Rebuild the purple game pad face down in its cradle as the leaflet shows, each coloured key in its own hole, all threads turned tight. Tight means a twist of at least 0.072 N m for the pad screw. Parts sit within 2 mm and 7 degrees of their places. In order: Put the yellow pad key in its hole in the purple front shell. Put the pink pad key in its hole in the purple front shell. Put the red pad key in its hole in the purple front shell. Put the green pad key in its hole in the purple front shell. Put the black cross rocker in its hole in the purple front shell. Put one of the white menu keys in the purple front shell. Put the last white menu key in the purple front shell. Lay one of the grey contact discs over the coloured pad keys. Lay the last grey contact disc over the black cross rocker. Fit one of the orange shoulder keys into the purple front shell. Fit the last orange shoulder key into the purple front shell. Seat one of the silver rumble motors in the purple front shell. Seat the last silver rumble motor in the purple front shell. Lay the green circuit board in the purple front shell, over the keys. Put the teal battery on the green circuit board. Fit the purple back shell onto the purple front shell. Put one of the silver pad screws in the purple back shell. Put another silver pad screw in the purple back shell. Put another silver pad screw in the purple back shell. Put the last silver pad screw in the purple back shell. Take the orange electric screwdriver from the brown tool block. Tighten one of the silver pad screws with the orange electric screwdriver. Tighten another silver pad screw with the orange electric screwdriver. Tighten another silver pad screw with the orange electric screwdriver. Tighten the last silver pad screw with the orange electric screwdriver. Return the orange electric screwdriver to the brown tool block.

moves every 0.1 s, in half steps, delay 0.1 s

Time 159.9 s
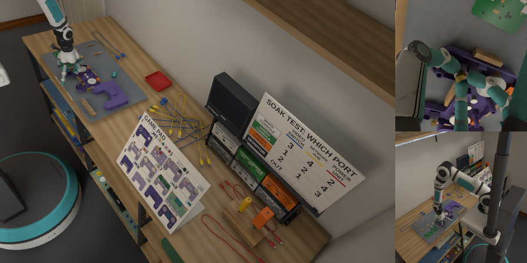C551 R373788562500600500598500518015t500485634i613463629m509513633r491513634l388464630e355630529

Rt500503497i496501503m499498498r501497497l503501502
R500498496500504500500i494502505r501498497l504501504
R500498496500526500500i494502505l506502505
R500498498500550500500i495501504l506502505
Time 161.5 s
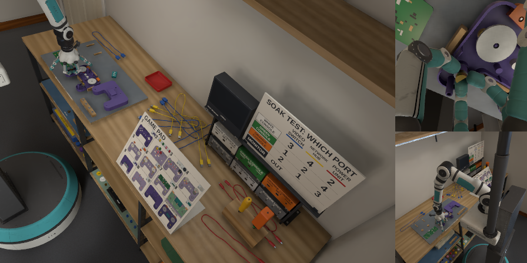C551 R373788562500600500536500407016t500484634i604467637m509513633r491513633l399467638e355631529

Rt500499500m501501500
Rt500497500m502502500r498502500
Ri500500499
Ri503499497l496499497
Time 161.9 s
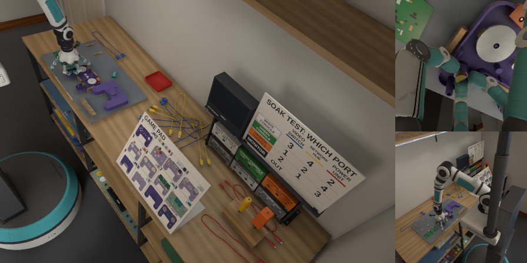C551 R373788562500600500537500407019t500482633i604467637m510514633r490514633l399467638e355631529

Ri506497495l492497494
Ri508497494l491497493
Ri506498495l493498494
Ri503499497l496499496
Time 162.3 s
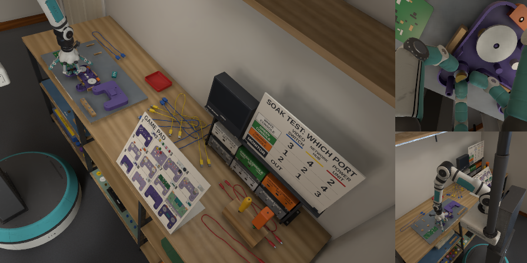C551 R373788562500600500537500407023t500481633i610464632m512515633r489515633l391465633e355631529

Ri502499498
Ri502499497l498499498
R500498498500496500500i503499497
R500498498500476498500
